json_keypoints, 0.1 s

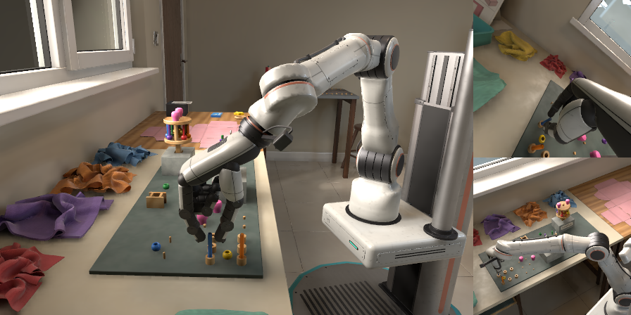R 649 340 75, 0 0 -100, 96 -27 0, 4, tips 21 48 177, 23 84 178, 8 62 106, -14 57 94, -30 55 85. Base. Camera 745 937 410, -23 -93 -30, -97 23 1
{"arm": {"points": [649.2, 340.1, 194.5, 637.2, 343.4, 74.6, 660.4, 337.0, 74.5], "thumb": [21.5, 47.7, 176.6], "index": [22.6, 84.3, 177.9], "middle": [8.5, 61.8, 105.7], "ring": [-13.9, 57.1, 94.1], "little": [-30.2, 55.4, 84.9]}, "base": [0.0, 0.0, 0.000]}

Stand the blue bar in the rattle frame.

{"arm": {"points": [649.2, 340.1, 194.6, 639.2, 342.8, 74.6, 658.5, 337.5, 74.5], "thumb": [21.5, 52.9, 176.6], "index": [22.6, 80.4, 177.9], "middle": [8.4, 62.3, 105.3], "ring": [-14.1, 57.8, 94.1], "little": [-29.4, 55.4, 85.0]}, "base": [0.2, 0.0, 0.000]}
